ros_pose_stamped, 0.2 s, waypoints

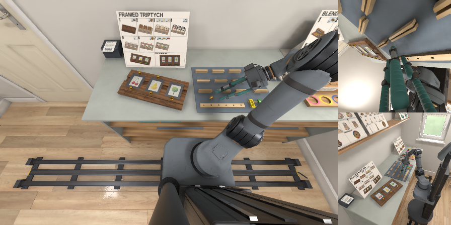R 399 -105 55, -1 71 -71, 3 -71 -71, 42. Base. Camera 4 170 564, 46 1 -89, 3 -100 0
pose: {position: {x: 0.3990, y: -0.1049, z: 0.0548}, orientation: {x: -0.924, y: -0.015, z: 0.000, w: 0.383}}
gripper: {position: 0.0422}
base: {forward: 0.0000, left: 0.0000, turn_left: 0.000}

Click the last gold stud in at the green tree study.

pose: {position: {x: 0.3992, y: -0.1039, z: 0.0549}, orientation: {x: -0.924, y: -0.015, z: 0.001, w: 0.382}}
base: {forward: 0.0000, left: 0.0002, turn_left: 0.000}
